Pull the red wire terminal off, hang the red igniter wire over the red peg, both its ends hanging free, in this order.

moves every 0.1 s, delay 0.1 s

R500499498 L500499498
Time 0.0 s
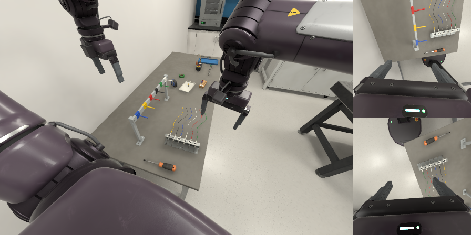C548 R539581320500600500417500555110e578508256 L436560360500600500583500445110e417492286

B500500503
B499499509
B499499518
B498498528
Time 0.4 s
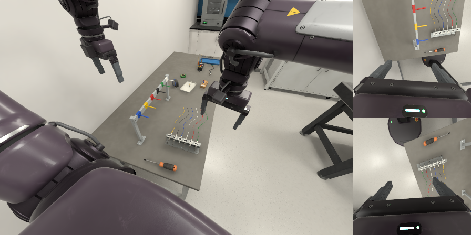C548 R539581320500600500417500555110e577508256 L436560360500600500583500445110e416492286

B497498537
B497497545
B497496552
R501500498 B496496559
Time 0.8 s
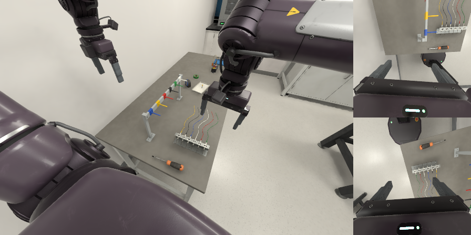C548 R539581320500600500417500555110e579508254 L436560360500600500583500445110e418492288

B496496566
B496495570
B495495575
B494495578
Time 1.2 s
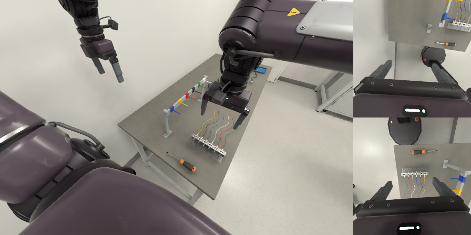C548 R539581320500600500417500555110e578508256 L436560360500600500583500445110e417492286

B495494580
B495494580
B495495580
L502499498 B495495579
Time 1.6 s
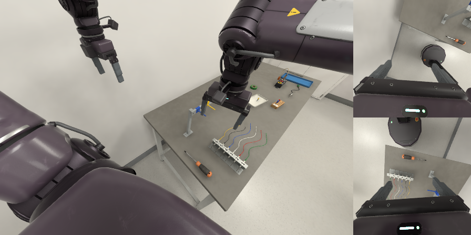C548 R539581320500600500417500555110e578508256 L436560360500600500583500445110e417492286

B495494577
B495495573
B495496568
B496496563
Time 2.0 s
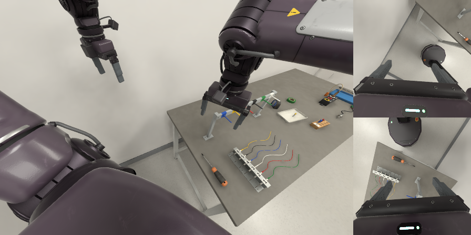C548 R539581320500600500417500555110e578508256 L436560360500600500583500445110e417492286

B496496556
B497496549
B497497542
B498498533
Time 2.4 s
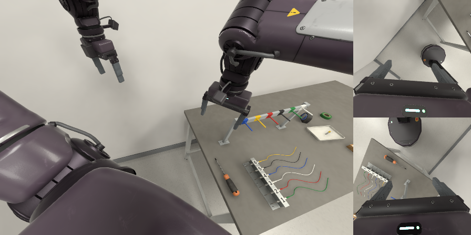C548 R539581320500600500417500555110e578508256 L436560360500600500583500445110e417492286

B498499524
B499499515
hold
hold
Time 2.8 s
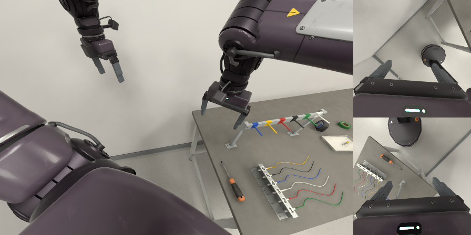C548 R539581320500600500417500555110e578508256 L436560360500600500583500445110e417492286

hold
R503502496500498500500 B500500500
R506505494500495500495e503497496
R512509491500491500500e507494491
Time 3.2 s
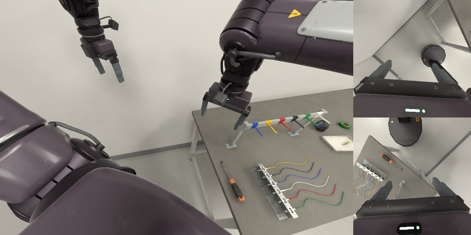C548 R540582319500600500415500552110e579507255 L436560360500600500583500445110e417492286

R519512489500487500490e511493488
R524517486500484500500e513492485
R527519485500482500490e515494484
R527520484500481500500e517500486
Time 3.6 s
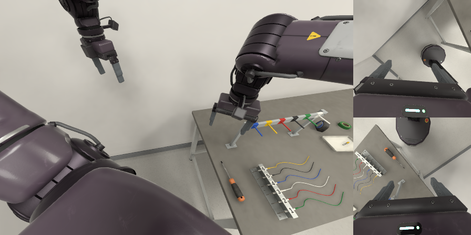C548 R551590314500600500404500527094e585504249 L436560360500600500583500445110e417492286

R527519485500481500495e518503488
R527519485500481500500e518504489
R526520484500481500495e517504489
R526520484500481500500e515504489
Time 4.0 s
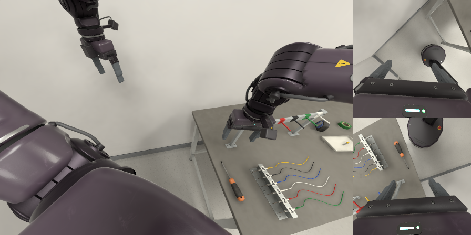C548 R561598308500600500400500502084e593505243 L436560360500600500583500445110e417493286

R527519485500481500495e514504489
R528519485500481500500e513505489
R527520484500481500495e512505490
R527520485500481500500e514508490
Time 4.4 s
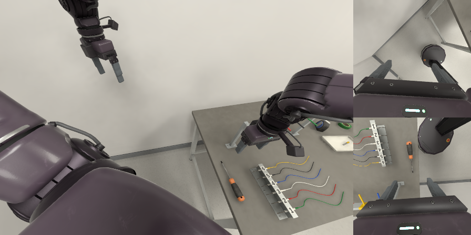C548 R573607302500600500404500473074e599507237 L436560360500600500583500445110e417492286

R527520485501481500495e519515491
R527520485500481500500e523521490
R527520484500481500495e522524490
R527520485500481500500e521525489
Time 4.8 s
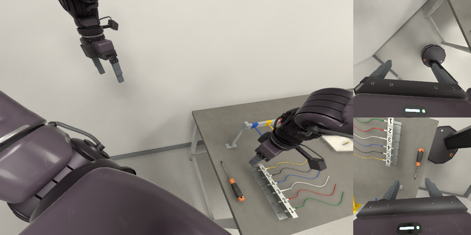C548 R585616296500600500416499446064e609515232 L436560360500600500583500445110e416493286

R527520485500481500494e520524487
R527519485500481499500e516520487
R527519484500481499495e514519486
R526520485500481500500e513519486
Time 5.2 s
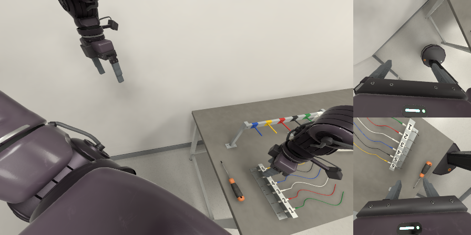C548 R598626290500600500438500422053e616524225 L435560360500600500583500445110e416493286

R527520485500481500495e512520486
R527520485501481500500e510518486
R527520485501481500495e509519486
R527520485500481500500e508519487
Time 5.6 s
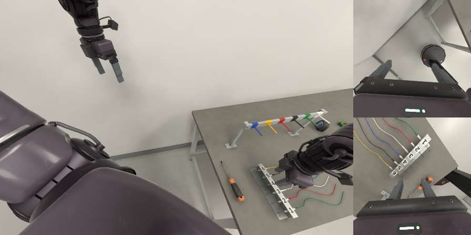C548 R610635284500600500463500407043e621533218 L436560360500600500583500445110e416492287

R527520484500481500495e507519487
R527519485500481499500e506517488
R527520485500480499495e505517489
R526520485501480500500e504518489
